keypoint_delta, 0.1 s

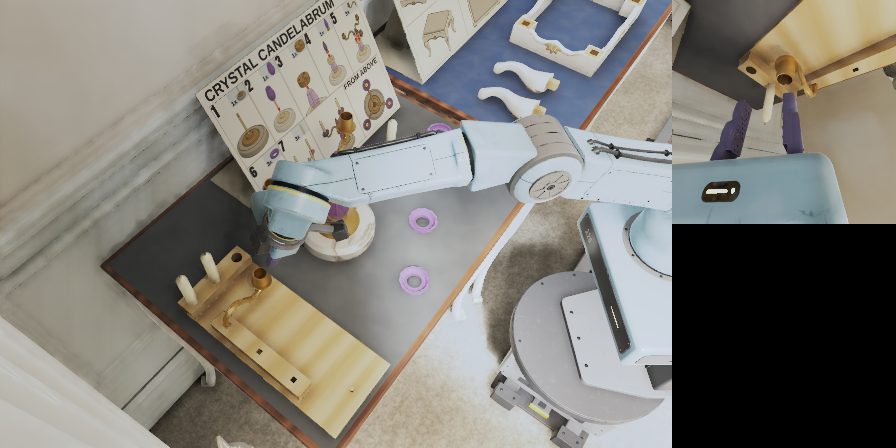R -110 742 422, -31 95 3, 39 16 -91, 39. Camera 878, -1 84 55, 100 1 0

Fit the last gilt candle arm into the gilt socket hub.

R495507506498505468495489466
